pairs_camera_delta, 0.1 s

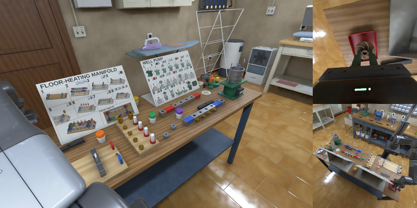R -565 148 669, 4 85 52, 87 -29 41, 21. Base. Camera 1297, -4 -85 -52

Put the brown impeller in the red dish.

position x=+1 y=+6 z=+4 rotation rx=+0.1 ry=+0.0 rz=+0.0 grip=-21 | base forward=+0 left=+0 turn_left=+0.0
